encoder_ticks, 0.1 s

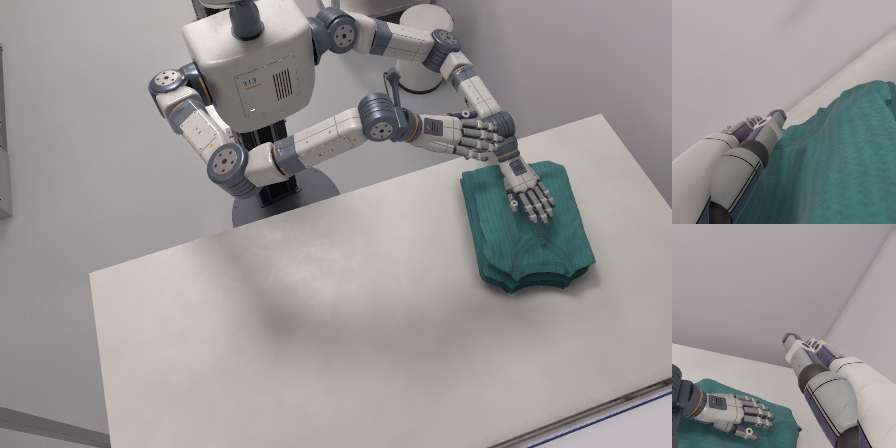R joints 100 -5 -69 67 86 -56 23, 544 263 383, -2 39 -92, 55 77 31, 30, tips 55 104 74, 27 144 97, 5 154 102, -18 145 97, -40 123 85. L joints 22 61 -19 90 55 -33 8, 643 465 75, 42 -1 -91, -90 7 -42, 30, tips 56 -104 75, 27 -143 97, 4 -153 102, -18 -145 98, -40 -123 86. Torso joints 638. Base. Camera 1057 -245 1333, -43 18 -89, 46 89 -4
3185,1994,1264,2807,3024,1411,2304,30,55,104,74,27,144,97,5,154,102,-18,145,97,-40,123,85,2294,2748,1835,3070,2676,1667,2142,30,56,-104,75,27,-143,97,4,-153,102,-18,-145,98,-40,-123,86,638,0,0,2048

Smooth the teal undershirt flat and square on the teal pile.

3186,1994,1264,2807,3024,1411,2305,29,56,104,74,26,143,97,5,153,102,-18,145,97,-40,123,85,2233,2780,1858,3121,2682,1688,2168,30,56,-104,75,27,-144,96,4,-152,103,-18,-145,98,-40,-123,86,638,0,0,2048
